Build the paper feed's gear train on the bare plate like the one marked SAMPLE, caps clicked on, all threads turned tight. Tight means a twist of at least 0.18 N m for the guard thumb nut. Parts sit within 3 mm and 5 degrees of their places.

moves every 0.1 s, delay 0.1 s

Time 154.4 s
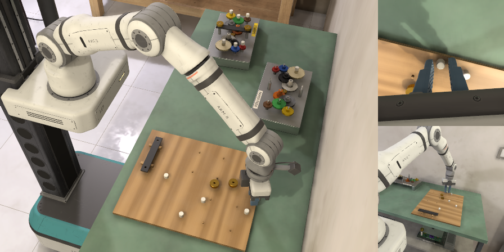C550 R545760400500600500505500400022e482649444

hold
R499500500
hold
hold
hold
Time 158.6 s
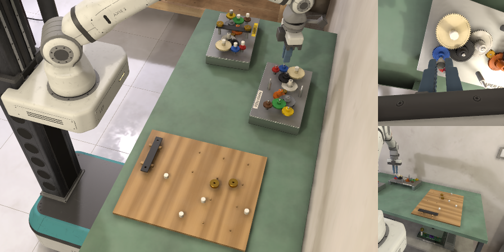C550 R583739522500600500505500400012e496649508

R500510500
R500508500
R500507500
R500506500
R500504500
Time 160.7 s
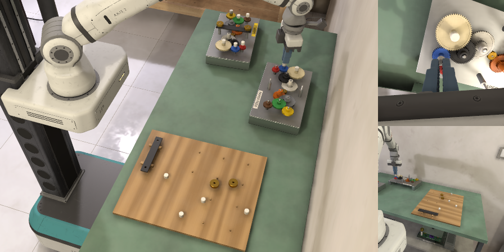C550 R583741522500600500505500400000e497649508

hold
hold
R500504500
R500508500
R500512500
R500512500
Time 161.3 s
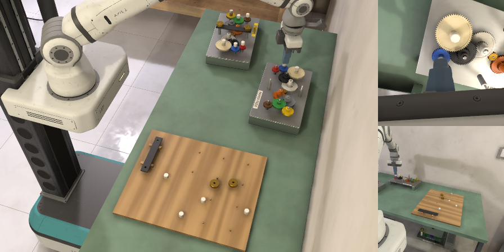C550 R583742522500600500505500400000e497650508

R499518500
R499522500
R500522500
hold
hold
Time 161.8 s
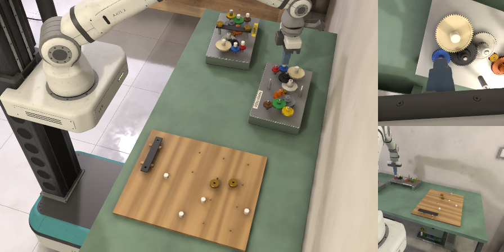C550 R583742522502600500505500400000e497651508

R500510500
R500500500500500501519
R500497500
hold
hold
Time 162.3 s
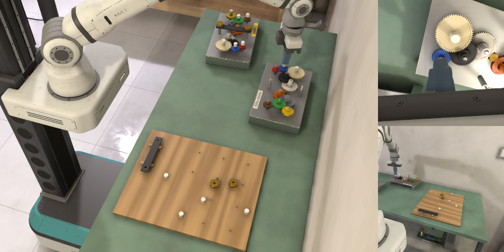C550 R583742522500600500505500400003e497650508

hold
hold
R499500500
R499503500
R500506500
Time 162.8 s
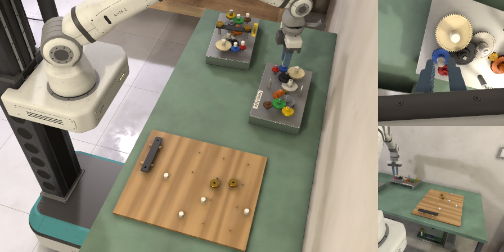C550 R582742522500600500505500400019e497650508

R500506500
R500503500
R500501500
R500500500500500500481
hold
hold
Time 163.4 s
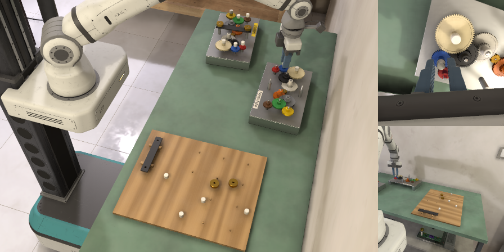C550 R583744522500600500505500400019e497651508

hold
hold
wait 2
R500499500
R500498500
hold
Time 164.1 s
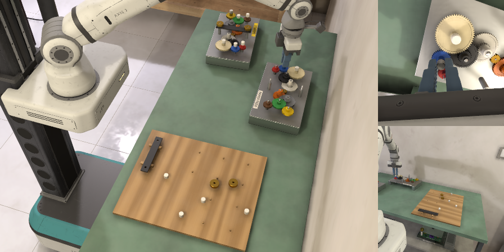C550 R583744522500600500505500400012e497651508

hold
R500498500500500500510
hold
hold
hold
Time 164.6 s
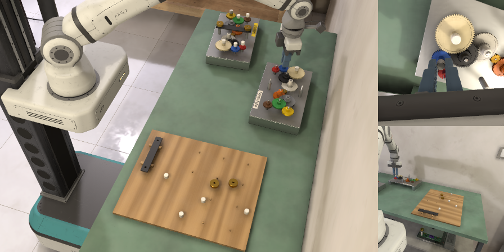C550 R583744522500600500505500400013e497651508

R499500500
hold
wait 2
R499488499
R498476494
R493475477
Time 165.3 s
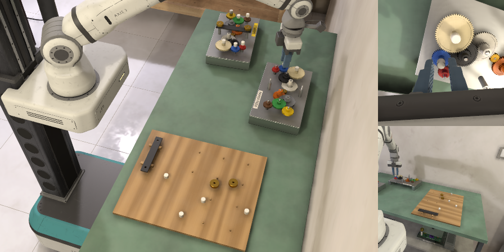C550 R583742522500600500505500400022e497650508

R487485458
R483494447
R482499444
R482502444
R482502443
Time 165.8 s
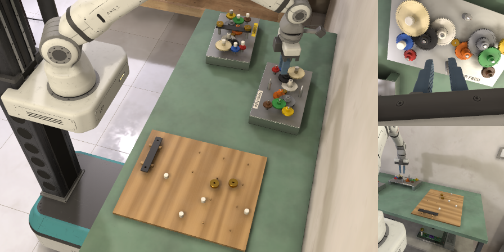C550 R576735502500600501505500400022e491639498

R482502443
R482502444
R482503444
R482504444
R482506444
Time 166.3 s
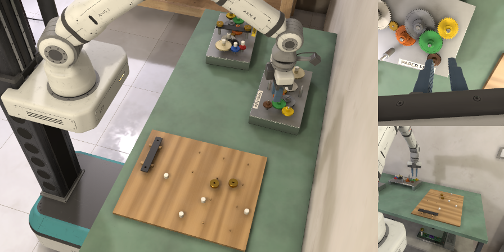C550 R567737473500600501505501400022e486633483

R482509444
R482512444
R483512445
R483512445
R483512445
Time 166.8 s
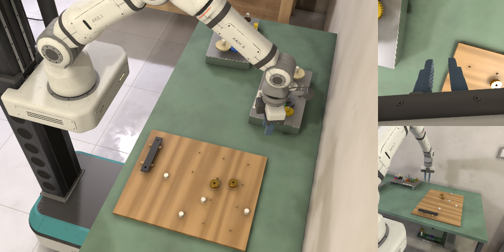C550 R557741444500600501505501400022e483633469

R482513445
R482513445
R482512445
R482512445
R483512445
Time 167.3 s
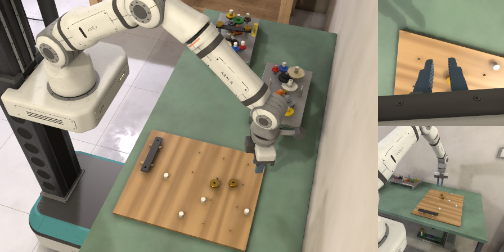C550 R548748415500600501505501400022e480639454

R483512448
R486509458
R490506471
R495503485
hold
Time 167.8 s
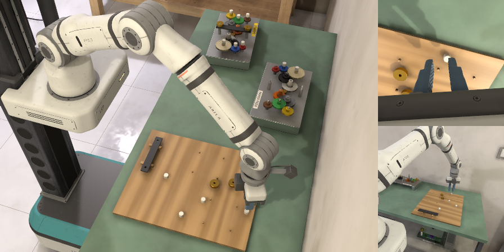C550 R540753392500600501505501400022e478646441

hold
hold
hold
R500506500
R500512500
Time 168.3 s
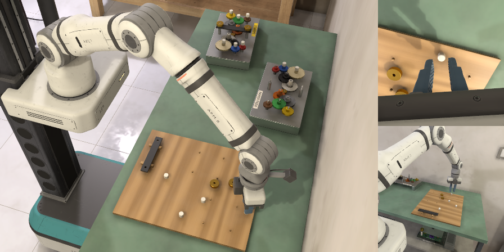C550 R540753391500600500505500400022e478647440

R500515499
R500512499
R500507500
R500504500
hold
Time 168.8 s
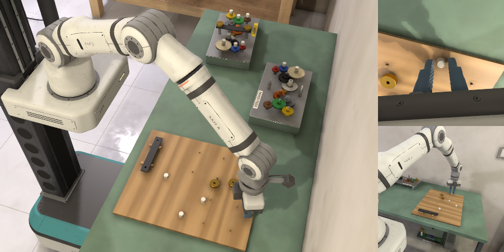C550 R540759390500600500505500400022e479650439

hold
R500500500500500499478
hold
hold
hold
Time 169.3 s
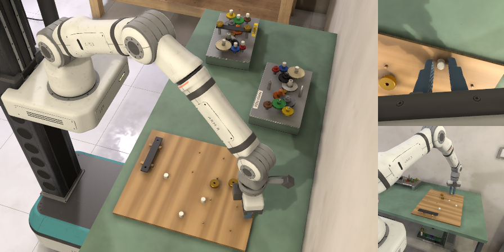C550 R540760390501600500505500400018e479650439

hold
hold
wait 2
R499487501
R500474503
R504466515
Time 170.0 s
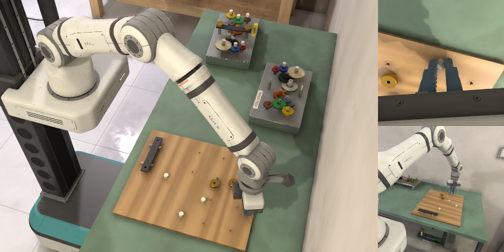C550 R540757391501600500505500400012e478649439

R508467530
R513475545
R514485553
R514491556
R515491555
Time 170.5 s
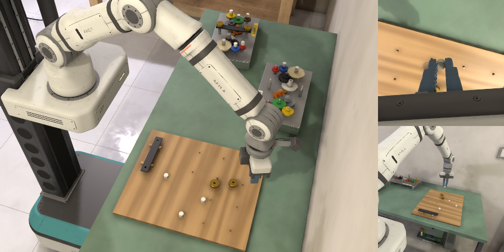C550 R545744410501600500505500400012e478638450

R515491556
R515491556
R515491556
R515490555
R514491555
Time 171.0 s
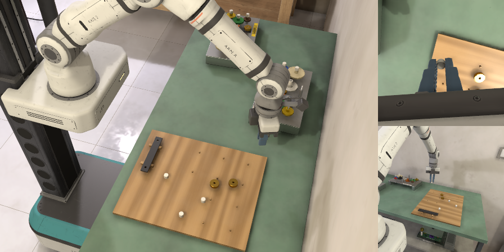C550 R553740439501600500505500400012e480631465

R514491556
R515492556
R515493556
R515496556
R515498556
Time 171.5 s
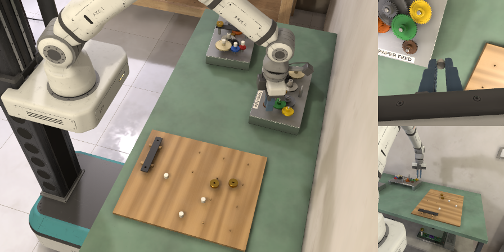C550 R561736467501600500505500400012e482629480

R515499556
R515500556
R515500557
R514500557
R514501556500500501500
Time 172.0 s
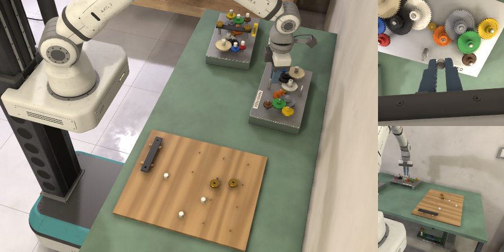C550 R569736497501600500505500400012e486633494

R514503554
R513506547
R510507536
R505505520
R501504507
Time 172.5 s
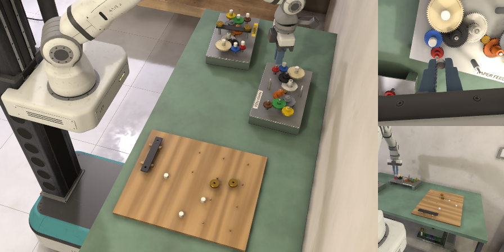C550 R576738520500600500505500400012e492641506

hold
R500501499
hold
hold
R499504500
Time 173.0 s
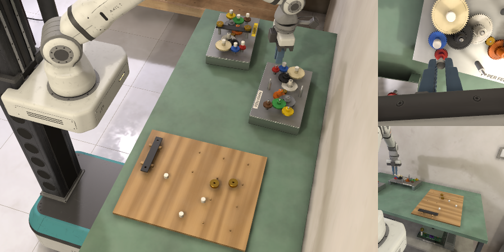C550 R576739521500600500505500400012e492642507

R499509500
R499510500
R499508500
R499506500
R500505500
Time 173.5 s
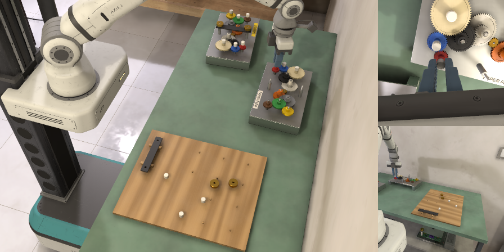C550 R575743521500600500505500400012e493643507

R500503500
R500501500
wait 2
R500501500500500500510
R500501500500500500506
hold
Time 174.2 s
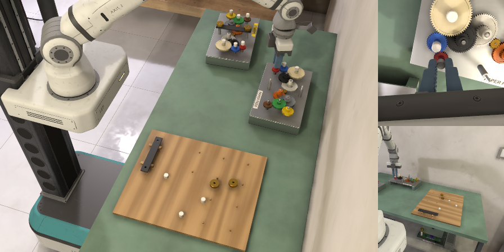C550 R575744521500600500505500400013e493644508

hold
R500496500
R500490500
R500488500
hold
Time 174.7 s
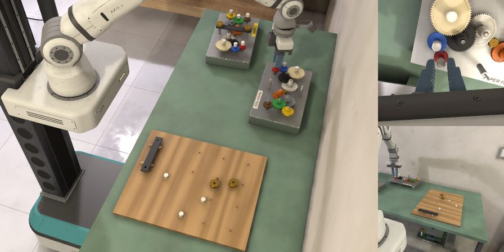C550 R576742521500600500505500400018e493643507

R500498500
R500500500
R500500500500500500482
hold
hold
hold
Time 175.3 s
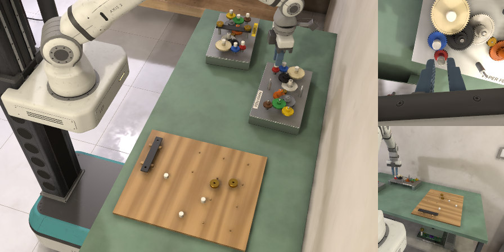C550 R576741521500600500505500400017e493642507

hold
hold
hold
hold
R499503500
R499508500
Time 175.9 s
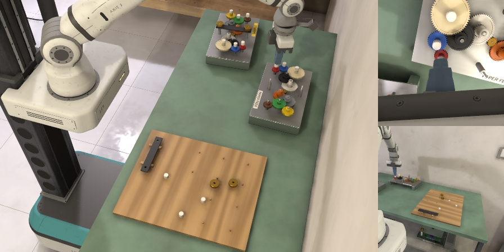C550 R576741521500600500505500400000e493642507

R500511500
R500512500
R500517500
R500522500
R500522500
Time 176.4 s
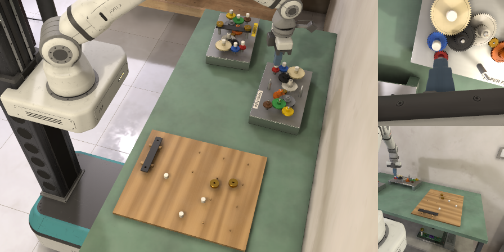C550 R575742521501600500505500400000e493643507

hold
hold
R500510500
R500499500500500501519
R500497500
hold
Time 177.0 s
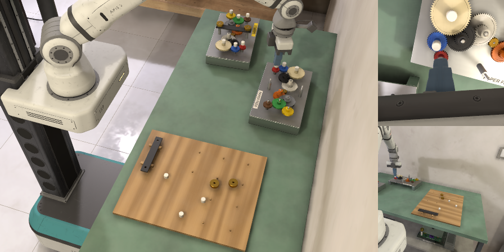C550 R575742521500600500505500400000e493643507

hold
hold
hold
R500500500
R500503500
R500506500
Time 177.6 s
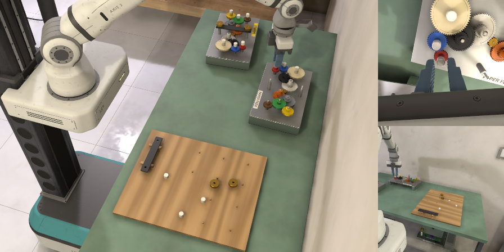C550 R575742521501600500505500400019e493642507

R500506500
R500504500
hold
hold
R500499500500500500481
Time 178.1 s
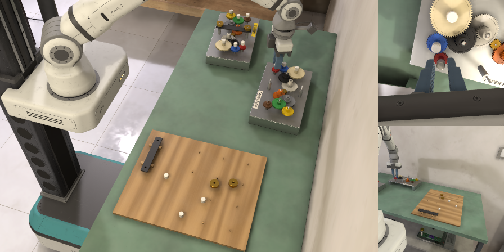C550 R576744521501600500505500400019e493644507

hold
hold
hold
hold
hold
hold
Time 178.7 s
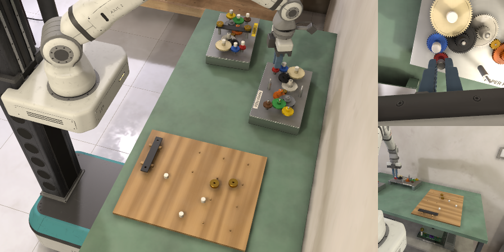C550 R576744521501600500505500400012e493644507

R500499500
R500498500
hold
hold
R500498500500500500510
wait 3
R499500500
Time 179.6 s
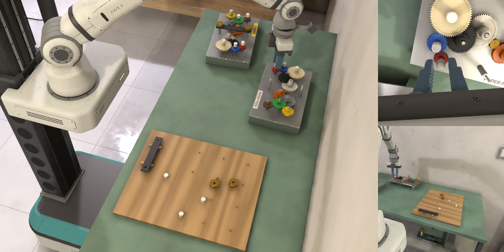C550 R576744521500600500505500400022e493643507

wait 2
R500500500
hold
R500493499
R499481498
R493476488
R484481471
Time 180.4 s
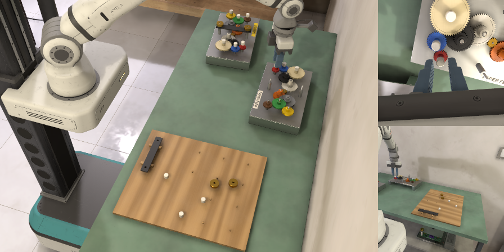C550 R576740520500600500505500400022e492642507

R477489455
R473496448
R472501448
R472502448
R473502447
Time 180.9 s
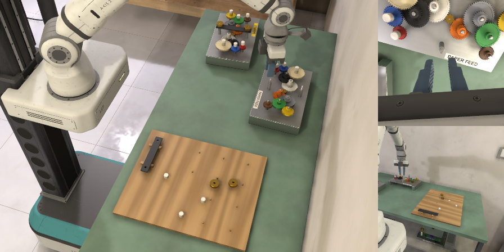C550 R564735499501600500505500400022e484630496

R473502447
R473503448
R472504448
R473506448
R473509448
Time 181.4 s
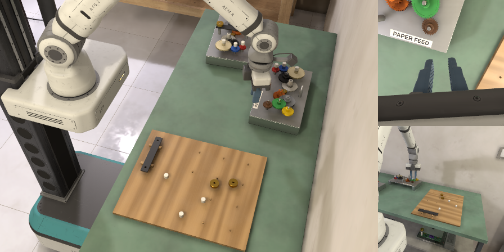C550 R550737472501600500505500400022e476623484

R473511449
R473511449
R473512449
R473512449
R473512449
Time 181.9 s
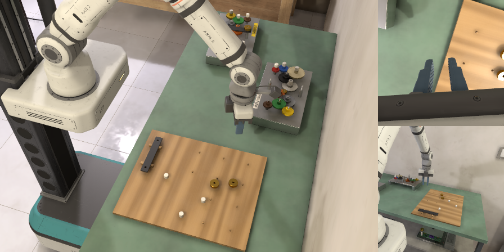C550 R535742446500600501505501400022e471621470

R473512449
R473512449
R473512449
R473512449
R474512449
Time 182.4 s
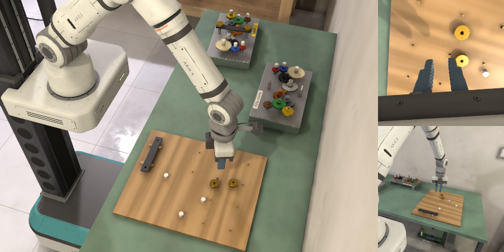C550 R521749420500600501505501400022e467624456

R477510455
R482508466
R489505480
hold
R499500498
